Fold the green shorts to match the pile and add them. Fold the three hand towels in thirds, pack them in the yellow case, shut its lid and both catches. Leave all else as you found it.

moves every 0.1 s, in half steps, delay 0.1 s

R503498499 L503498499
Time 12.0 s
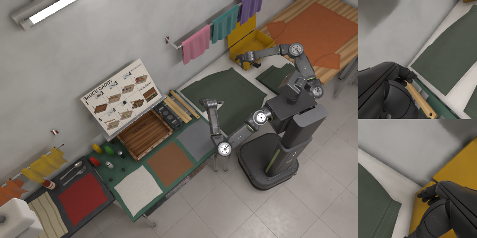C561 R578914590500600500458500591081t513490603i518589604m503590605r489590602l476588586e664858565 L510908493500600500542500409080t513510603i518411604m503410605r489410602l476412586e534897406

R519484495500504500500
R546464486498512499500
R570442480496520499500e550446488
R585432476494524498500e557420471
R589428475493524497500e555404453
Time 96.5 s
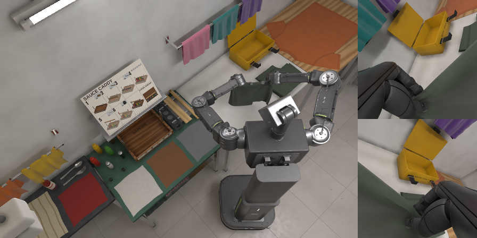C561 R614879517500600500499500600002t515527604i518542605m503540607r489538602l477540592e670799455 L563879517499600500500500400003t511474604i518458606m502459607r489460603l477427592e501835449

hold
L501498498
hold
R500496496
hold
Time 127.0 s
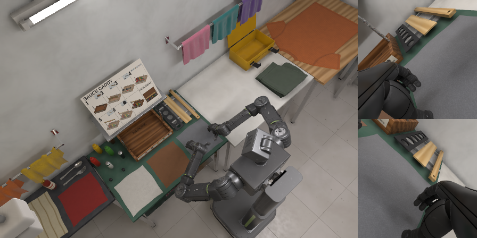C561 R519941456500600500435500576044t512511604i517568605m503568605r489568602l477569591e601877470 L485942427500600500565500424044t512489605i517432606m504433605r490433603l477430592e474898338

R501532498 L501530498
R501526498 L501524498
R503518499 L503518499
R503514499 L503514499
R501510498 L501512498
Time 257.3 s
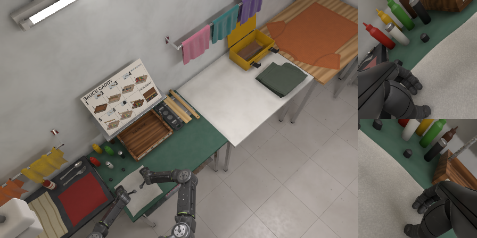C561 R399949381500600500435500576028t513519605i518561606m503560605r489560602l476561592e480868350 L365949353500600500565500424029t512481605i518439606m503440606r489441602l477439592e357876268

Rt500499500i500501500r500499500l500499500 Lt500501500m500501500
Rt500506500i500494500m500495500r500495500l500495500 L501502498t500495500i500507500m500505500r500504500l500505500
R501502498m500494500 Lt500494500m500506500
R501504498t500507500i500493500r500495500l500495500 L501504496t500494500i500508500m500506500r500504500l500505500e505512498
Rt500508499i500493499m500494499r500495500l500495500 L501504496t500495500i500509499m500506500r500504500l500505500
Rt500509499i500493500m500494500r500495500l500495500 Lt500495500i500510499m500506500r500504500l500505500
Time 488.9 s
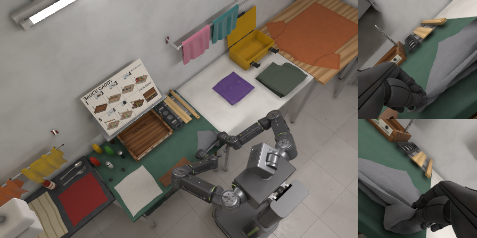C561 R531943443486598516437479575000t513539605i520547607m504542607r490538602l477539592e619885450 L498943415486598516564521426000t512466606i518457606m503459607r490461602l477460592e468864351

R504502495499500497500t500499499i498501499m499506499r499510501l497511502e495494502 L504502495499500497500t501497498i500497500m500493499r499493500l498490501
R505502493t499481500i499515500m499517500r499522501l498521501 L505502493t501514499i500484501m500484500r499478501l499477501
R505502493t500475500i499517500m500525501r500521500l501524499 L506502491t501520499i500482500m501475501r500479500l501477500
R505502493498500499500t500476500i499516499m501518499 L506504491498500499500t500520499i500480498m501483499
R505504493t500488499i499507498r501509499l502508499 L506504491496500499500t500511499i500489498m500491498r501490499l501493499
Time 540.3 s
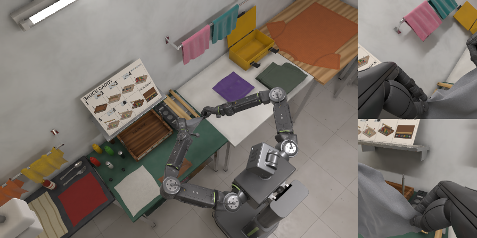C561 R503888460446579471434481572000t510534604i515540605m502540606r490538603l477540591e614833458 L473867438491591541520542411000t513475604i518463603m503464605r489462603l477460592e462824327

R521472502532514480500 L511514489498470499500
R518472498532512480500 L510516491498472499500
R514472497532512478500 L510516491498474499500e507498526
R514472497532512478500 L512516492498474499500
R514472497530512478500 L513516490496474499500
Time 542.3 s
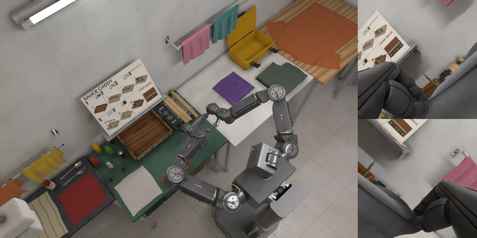C561 R512875463476593528440463571000t510534604i515540605m502540606r490538603l477540591e606815452 L478875434476593528560537429000t513475604i518463604m503463605r489462603l477460592e466824341

hold
hold
hold
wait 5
R519506480497500497500 L520506478497500497500
R536512458492500493500 L536514458492500493500e501486492
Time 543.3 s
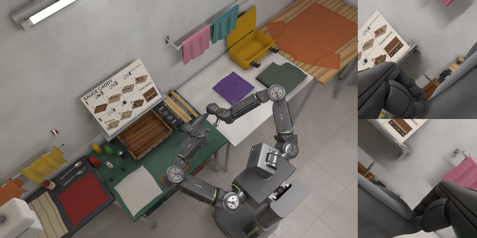C561 R512875463476593528440463571000t510534604i515540605m502540606r490538603l477540591e606815452 L478875434476593528560537429000t513475604i518463604m503463605r489462603l477460592e466824341

R549516442489500489500 L549520442489500489500e506472490
R553518437487500489500 L553522437485500488500e511460489
R555518438485500488500 L554524435485500488500e516458493
R555520438485500488500 L553524437484500487500e513466494
R554520440485500488500 L553524437485500488500e517462496
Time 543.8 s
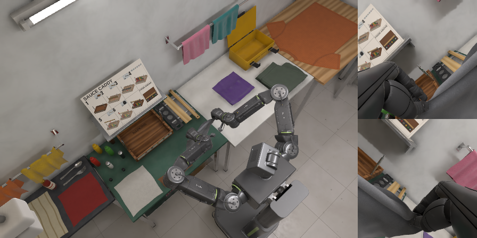C561 R522879451482596521437473573000t510534604i515540605m502540606r490538603l477540591e610814452 L488880422483596521563527427000t513475604i518463604m503463605r489462603l477460592e468817338

R553520437485500488500 L553524437485500488500e516468498
R553520437486500486500 L553522437485500490500e513476501
R553520437486500486500 L553522437483500489500e514474501
R553520437486500486500 L553524437483500489500e517470505
R551522441485500488500 L550526440485500488500e517476507
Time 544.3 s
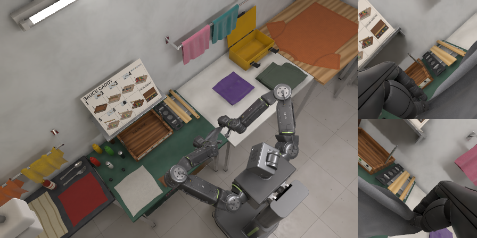C561 R533883438491599511435485575000t510535604i515540605m502540606r490538603l477540591e613813451 L499885409491599511564514425000t513474604i518463604m503463605r489462603l477460592e471811338

R539528457488500491500 L537530456488500491500
R521534478492500493500 L520536476492500493500
R507540492 L506542491493500495500
R501544498495500496500e480518507 L501544498
R501544498e480520507 L499544497496500499500
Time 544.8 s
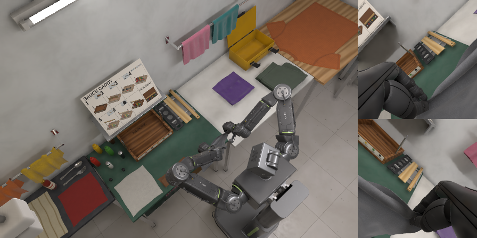C561 R540889432496600505435493576000t510535604i515541605m502540606r490538603l477540591e612814452 L505891403496600505565506424000t513474604i518463604m503463605r489462603l477460592e471811341

R499544502497500497500 L498542499497500497500
R489540511497500497500 L489540511
R479538526 L477538525
R468536537 L468538537
R463536544 L463536544498500499500
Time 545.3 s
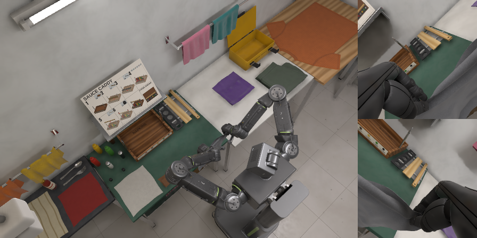C561 R537899434498600503435497576000t510535604i515541605m502540606r490538603l477540591e607820454 L503901405498600502565503424000t513474604i518463604m503463605r489462603l477460592e469819345

R463536544500500500500 L463536544
R463536544500500500500 L463534544
R466536542e487542512 L464534542
R467534541498500499500e487542510 L465532540500500500500e491542512
R477524530 L474522528
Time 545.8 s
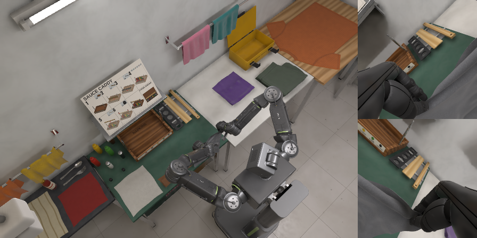C561 R529907443499600502435498576000t510535604i515541605m502540606r490538603l477540591e604827456 L495909414499600501565501424000t513475604i518463604m503463605r489462603l477460592e468825348

hold
hold
hold
hold
hold
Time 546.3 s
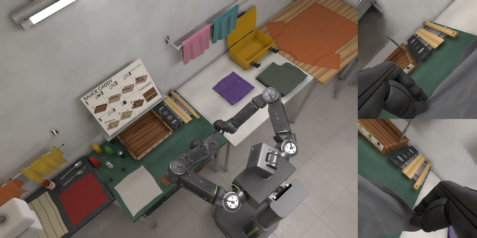C561 R527909446499600501435499576000t510535604i515541605m502540606r490538603l477540591e603829457 L492911417499600501565501424000t513475604i518463604m503463605r489462603l477460592e468828348

hold
hold
R501498498
R497500501 L499502502
R488512515 L488512515
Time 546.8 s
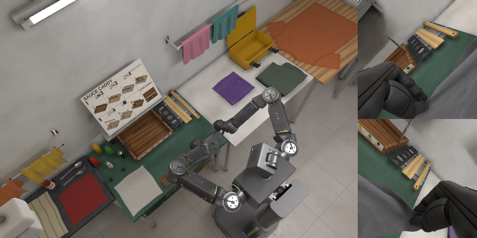C561 R527909446499600501435499576000t510535604i515541605m502540606r490538603l477540591e603829457 L492911417499600501565501424000t513475604i518463604m503463605r489462603l477460592e468828348

R476524527 L476522527e495532507
R467532539 L467532539499500497500e493548508
R464536542e475538503 L464534542
R463534544498500499500e479548505 L462536541
R466536542e480546503 L463534539500500500500
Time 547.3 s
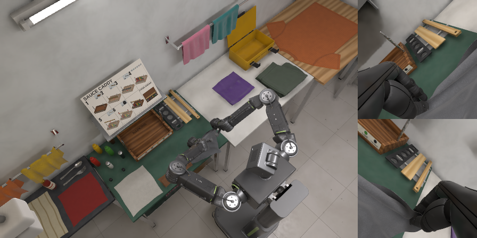C561 R521915453500600501435499576000t510535604i515541605m502540606r490538603l477540591e600833457 L487916424500600500565500424000t513474604i518463604m503463605r489462603l477460592e467834350

R469536541498500499500 L465534540500500500500
R469538539498500499500 L467534539498500499500
R467538539 L467534539499500497500
R468538537499500497500 L468536537499500497500
R468538537499500497500 L468536537499500497500
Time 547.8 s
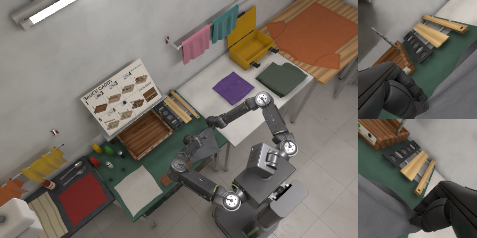C561 R514923461501600499435502576000t510535604i515541605m502540606r490538603l477540591e595841457 L480924432501600498565498424000t513474604i518463604m503463605r489462603l477460592e469840354

R468536537499500497500 L468534537498500499500
R468538537498500499500e459530488 L468534537498500499500
R470538538498500499500e471520493 L468534537498500499500e515548523
R470538538498500499500 L470534538499500497500
R470538538497500497500 L469536535499500497500
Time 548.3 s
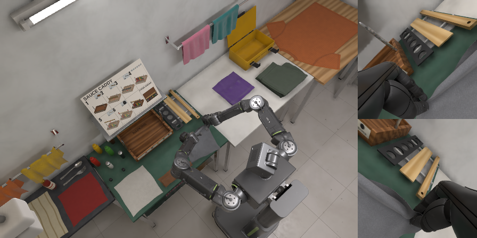C561 R507932470503600496435505576000t510535604i515541605m502540606r490538603l477540591e586848454 L472932441503600496565495424000t513474604i518463604m503463605r489462603l477460592e472849360

R468536537 L468534537499500497500
R469534535 L469534535498500499500
R475530531498500499500 L475528531
R480526524 L480524524500500500500
R484520519 L484518519e523540518
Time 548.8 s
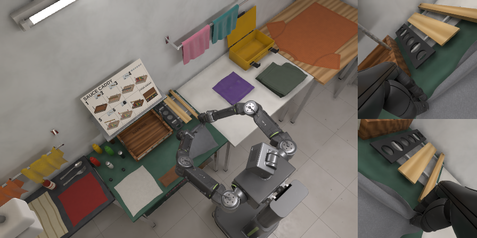C561 R501939477505600494435508576000t510535604i515541605m502540606r490538603l477540591e580854451 L467939448505600494565492424000t513474604i518463604m503463605r489462603l477460592e476856365

R484518517 L485518516500500500500e523542513
R485518516 L485518516
R486518518500500500500 L485520516498500499500
R484518517 L484518517
R489516517 L485516516
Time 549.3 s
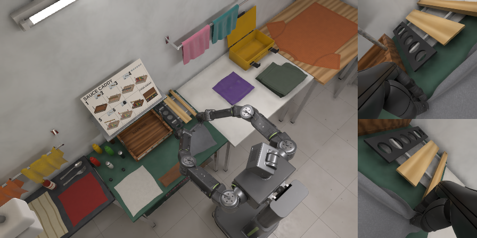C561 R497943481505600494435508576000t510535604i515541605m502540606r490538603l477540591e575860448 L463943452506600493565491424000t513474604i518463604m503463605r489462603l477460592e481864368

R492510510501500498500e483536478
Re493526486
hold
L501498496
R503498497
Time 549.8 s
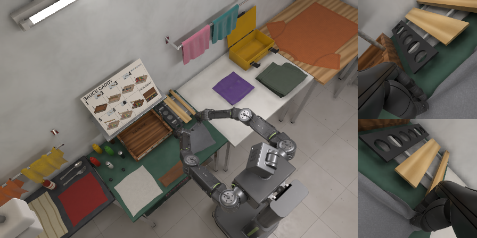C561 R496945483506600494435509576000t510535604i515541605m502540606r490538603l477540591e572866445 L461945454506600493565491424000t513474604i518463604m503463605r489462603l477460592e485867371

hold
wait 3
R504496495 L502496494
hold
hold
L502498494
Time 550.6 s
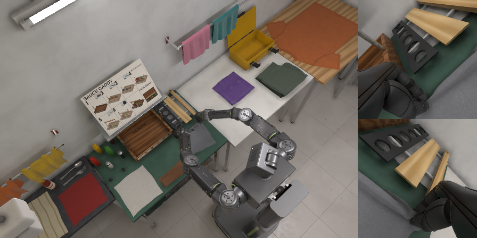C561 R496945483506600494435509576000t510535604i515541605m502540606r490538603l477540591e573865445 L461945454506600493565491424000t513474604i518463604m503463605r489462603l477460592e485867370

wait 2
L501496496
R503494497501500503500 L501488498507500505500
R503490497503500503500 L501478498513500511500
R503486497505500504500 L501472498517500516500
R504486495507500505500 L503470497519502516500
R504486495507500505500 L501470496520500514500e475490477
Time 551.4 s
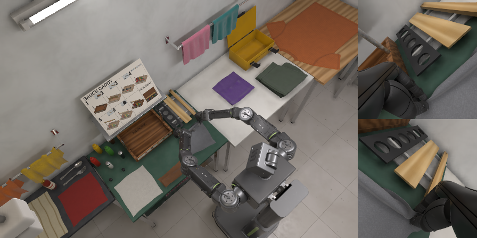C561 R496944483505600495435507576000t510535604i515541605m502540606r490538603l477540591e574864446 L461942454501600499565499424000t513475604i518463604m503463605r489462603l477460592e482864369

R503486497507500505500 L501468498520500514500e477494476
R501486496507500505500 L500468500520500514500
R501488496505500504500 L500472500519500516500
R503494497503500503500 L501488498516500515500
R503502497 L504508495513500511500
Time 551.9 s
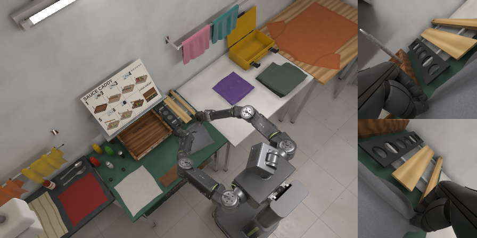C561 R495941483501600500435501576000t510535604i515541605m502540606r490538603l477540591e576862448 L460936455488598514564518426000t513475604i518463604m503463605r489462603l477460592e476862363

R503510497 L506522491510500508500
R503514497 L506526491510500508500
R503512497 L506524490
R504508495 L510520487
R504504495 L512516485
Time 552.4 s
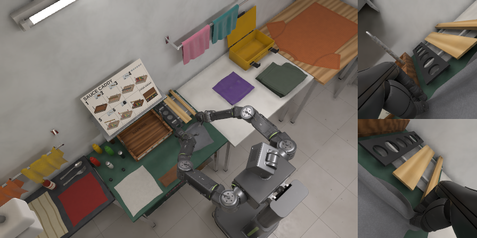C561 R496943483500600500435500576000t510535604i515541605m502540606r490538603l477540591e576863447 L461940454482596520563527427000t513475604i518463604m503463605r489462603l477460592e476867362

R504504495 L512514485
R504504495e493500495 L512514485
R504506495 L512514485
R506504496 L513512484499500497500
R507502494 L514510482497500497500
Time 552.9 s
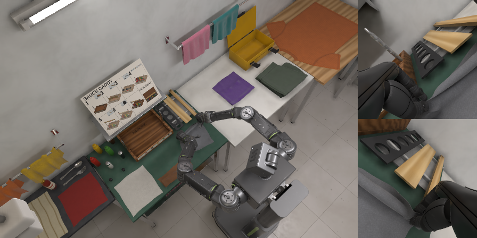C561 R496945482500600500435500576000t510535604i515541605m502540606r490538603l477540591e575863447 L463943452482596521563527427000t513475604i518463604m503463605r489462603l477460592e476868361

R507502494 L514508480495500496500
R507502492 L516508481493500495500
R507502494 L516508481493500495500e498492499
R507502494 L516506483493500495500
L512504485495500496500
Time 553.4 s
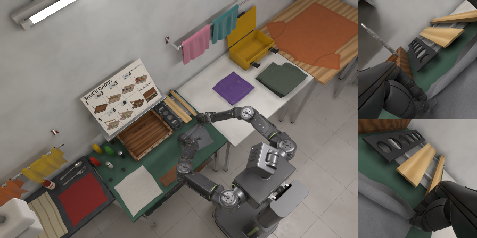C561 R497945481500600500435500576000t510535604i515541605m502540606r490538603l477540591e576863447 L466945448485597518564523426000t513475604i518463604m503463605r489462603l477460592e475869359

hold
hold
R503498497
hold
hold
hold
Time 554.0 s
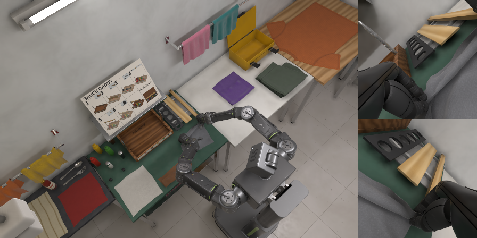C561 R497946481500600500435500576000t510535604i515541605m502540606r490538603l477540591e576863448 L467946447487598516564521426000t513474604i518463604m503463605r489462603l477460592e475868359

R503498497t504514495i502491496m501496497r500502500l500501501 L501498496t501487496i499504498m500501499r500498500l499498500
Rt503503498i503500499m501505498r499510501l498507502 Lt500495499i500492502m500491501r500493500l498492501
R504498495t503491500i502514502m500513499r499516500l500515501 L502496494t500504500i500482502m500481501r499482500l498482501
R504496495t502486500i500516501m500514499r500516500l501516500 L504496495t500508500i500478502m500480501r500482500l501480500
Rt502484501i499517500m501513500r501511499 L504496495i500482500m500487500r501489500
Rt500492500i499508499m501507500l501507499 L504496495m500492499r501492500
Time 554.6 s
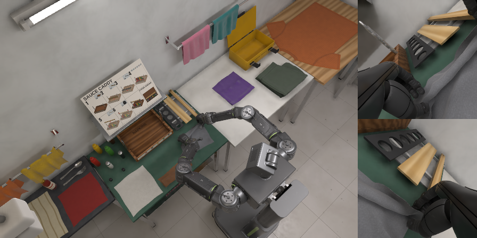C561 R497946481500600500435500576020t513523604i518556606m503555605r489556603l477557592e577863448 L468946446486598516564521426024t513480604i517443606m503443606r489443603l476439592e474867359

R504496495i500502499 L504496495
Ri500499500m500503501r500501500 L504498495l500499500
L504498495
R504498495m500503500 L504498495
L504496495
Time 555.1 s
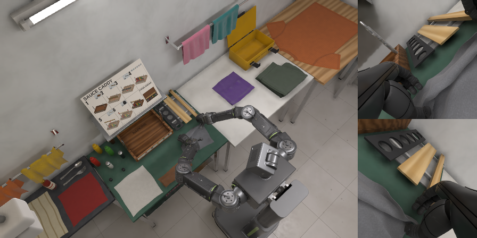C561 R498945480500600500435500576025t513520604i517558605m503557605r490558602l477560592e577863448 L468946445486598516564521426030t513482604i517439606m503439605r490439603l477437592e474867358

R504496495m500502500 L504496495
hold
hold
Rm500499500
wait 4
L500500500
hold
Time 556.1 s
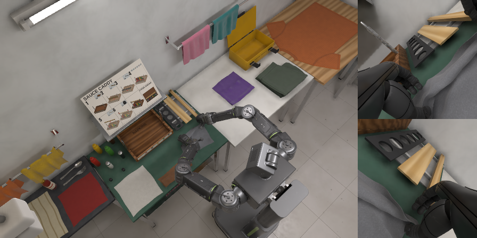C561 R498945480500600500435500576026t513520604i517558605m503558605r490558602l477560592e577862449 L468945445486598516564521426030t513482604i517439606m503439605r490439603l477437592e473867358

hold
hold
R504484495 L501484496499500497500
R505468493 L502468494497500497500
R507456492 L502456494495500496500
R508452490 L504452495493502495500
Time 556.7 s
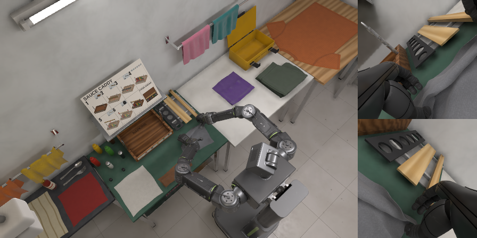C561 R498942480500600500435500576026t513520604i517558605m503558605r490558602l477560592e579860450 L468943445488598515564519426030t513482604i517439606m503439605r490439603l477437592e472865357

R508452490 L502452494493500495500e491462501
R509450488 L504450491493500495500e490460498
R517444472498500499500e518456514 L511444478490500492500e485452490
R526436456495500496500e526446517 L518434466489500489500e479448477
R534430440494500493500e531440514 L525428454485500488500e478444474
